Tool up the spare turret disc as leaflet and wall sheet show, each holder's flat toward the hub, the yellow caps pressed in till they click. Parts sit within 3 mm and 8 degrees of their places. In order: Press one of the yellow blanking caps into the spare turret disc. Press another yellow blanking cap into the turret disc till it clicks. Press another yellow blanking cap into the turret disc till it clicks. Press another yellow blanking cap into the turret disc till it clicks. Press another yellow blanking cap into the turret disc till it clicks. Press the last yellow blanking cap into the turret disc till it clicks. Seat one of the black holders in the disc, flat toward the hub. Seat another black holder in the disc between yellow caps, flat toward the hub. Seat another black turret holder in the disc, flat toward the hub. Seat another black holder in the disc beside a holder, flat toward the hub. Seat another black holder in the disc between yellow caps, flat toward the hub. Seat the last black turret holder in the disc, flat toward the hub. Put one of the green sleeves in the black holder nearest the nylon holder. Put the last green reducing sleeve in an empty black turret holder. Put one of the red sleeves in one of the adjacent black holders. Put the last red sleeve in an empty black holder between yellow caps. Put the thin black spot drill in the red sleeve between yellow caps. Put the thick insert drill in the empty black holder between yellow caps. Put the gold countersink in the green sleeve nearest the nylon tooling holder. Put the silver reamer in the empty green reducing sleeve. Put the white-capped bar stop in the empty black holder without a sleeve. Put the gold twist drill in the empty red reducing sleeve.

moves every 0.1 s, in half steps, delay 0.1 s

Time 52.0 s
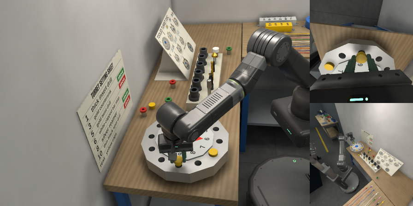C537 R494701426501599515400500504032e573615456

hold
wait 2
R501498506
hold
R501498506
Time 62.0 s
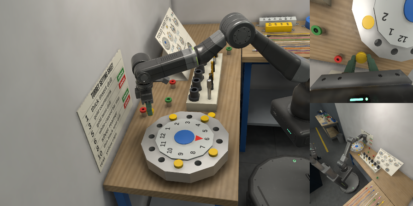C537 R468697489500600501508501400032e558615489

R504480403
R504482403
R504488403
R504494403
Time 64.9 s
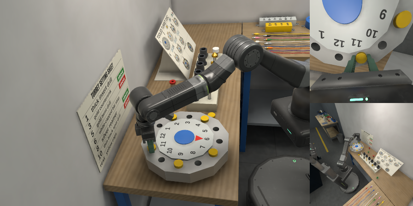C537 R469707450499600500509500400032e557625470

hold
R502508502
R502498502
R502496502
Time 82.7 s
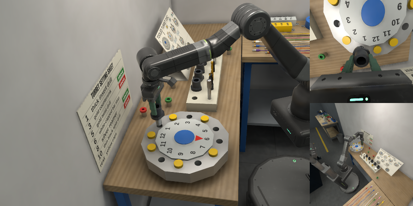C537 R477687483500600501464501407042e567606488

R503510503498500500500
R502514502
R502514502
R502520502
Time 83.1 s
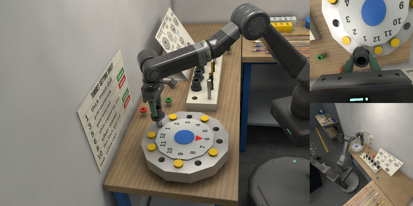C537 R477691483500600500464500407042e566607488

R502528502
R502528502
R502526502
R502522502
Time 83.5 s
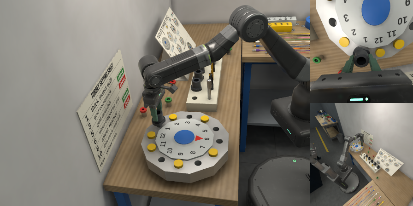C537 R477697483500600500464500407042e564608487

R502518502
R502506502
R502498502
hold
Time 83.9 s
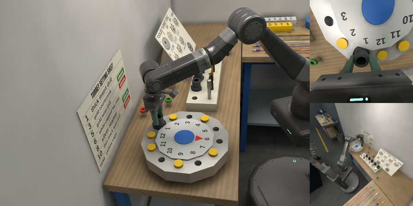C537 R477701483500600500464500407042e564609487

hold
R502502502500500500511
R502500502
hold
R502498502
hold
R502494500
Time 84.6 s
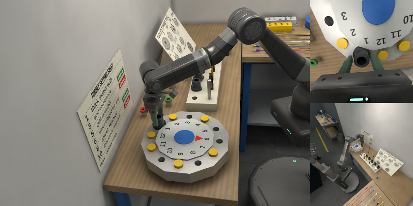C537 R477701484500600500464500407053e564609487

R502488500
R502480500
R502474500
R505466503
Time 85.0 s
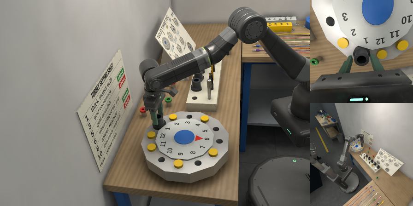C537 R477697483500600500464500407053e565608487

R515450521
R528440541500498500507
R543452562500496500500
R554474576
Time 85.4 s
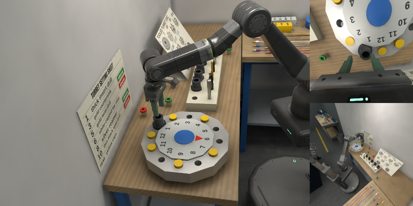C537 R482686492500600500465500406053e571601492

R558490583500496500500
R558498583500496500500
R558504581500496500500
R558508581
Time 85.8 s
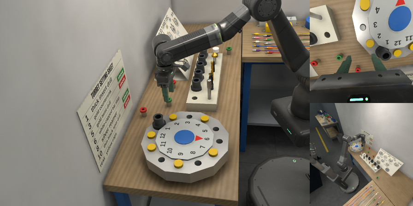C537 R495686510500600499468499405060e581593501

R558510583502496500500
R558510583502496500500
R558510581500496500500
R558510581500496500500
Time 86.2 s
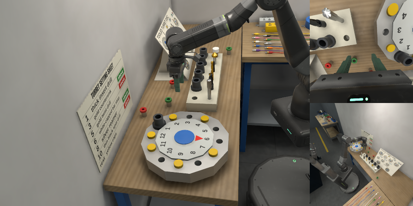C537 R506688526499600500470499405060e588588508

R558512581502496500500
R555516580
R552522572500498500500
R545526563500496500500
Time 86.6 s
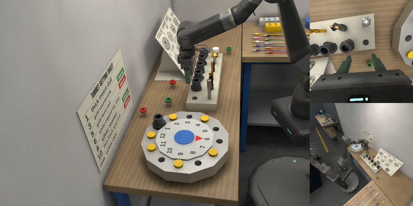C537 R519693546499600499473499404060e592586515

R533528544
R520528524
R510518510
hold
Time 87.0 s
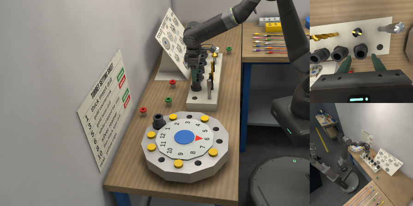C537 R524698553499600499474499403060e592587518

hold
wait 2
R502498498
R501498496
hold
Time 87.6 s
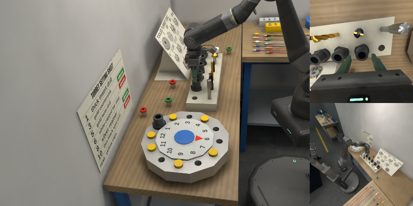C537 R524698553500600500474500403060e592587518

hold
hold
R504516499
R503532497
R502536498502500498500
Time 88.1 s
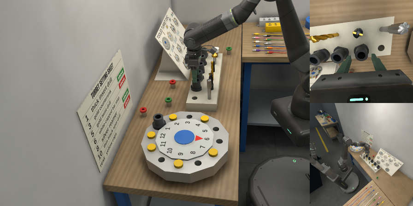C537 R524702552500600500474500403060e590588519

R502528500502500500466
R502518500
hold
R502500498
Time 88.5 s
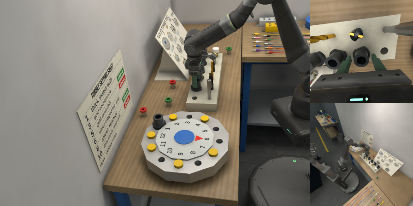C537 R524707552500600500474500403049e587589519

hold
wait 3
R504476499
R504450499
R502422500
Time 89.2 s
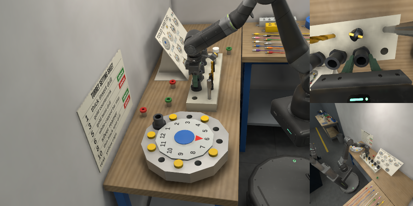C537 R524704552500600500474500403041e590588518

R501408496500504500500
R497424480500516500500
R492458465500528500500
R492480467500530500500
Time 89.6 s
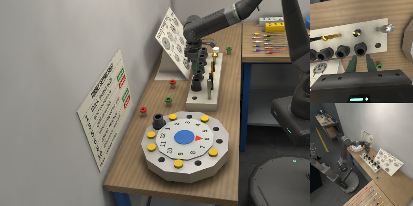C537 R523687549500600500466500406026e597584515

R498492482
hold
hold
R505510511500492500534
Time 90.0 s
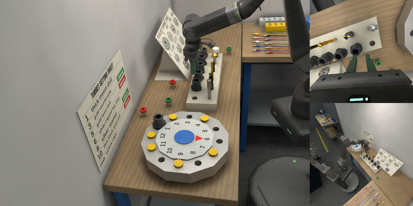C537 R522686546500600500457500410026e598584514

R507524523500484500500
R508536527500480500500
R509542522500478500500
R507540513500482500500
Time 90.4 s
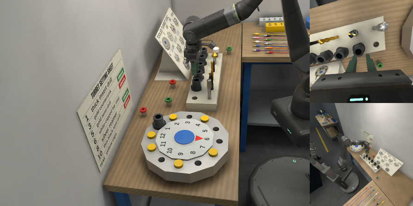C537 R523692551500600500468500405047e594585517

R503534505500490500500
R502518500
hold
hold
